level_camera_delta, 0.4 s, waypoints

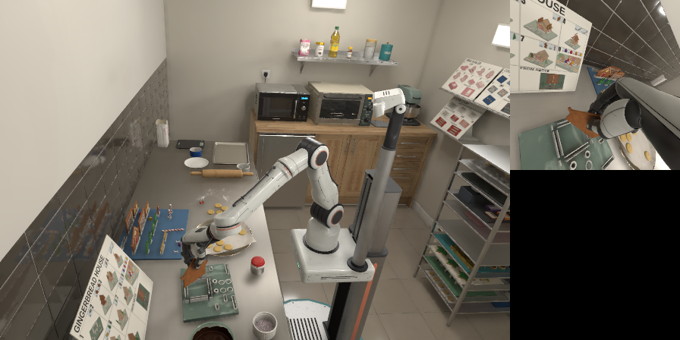R -175 946 1001, -2 100 3, -81 -4 58, 1, tips 22 56 177, 33 79 178, 9 77 178, -14 61 79, -31 60 73. Base. Camera 1100, 3 46 89, 100 -6 0

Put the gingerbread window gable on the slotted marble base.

R490504498499465501499t501511496i499496499m499493497r500500500l501499500 B500500500
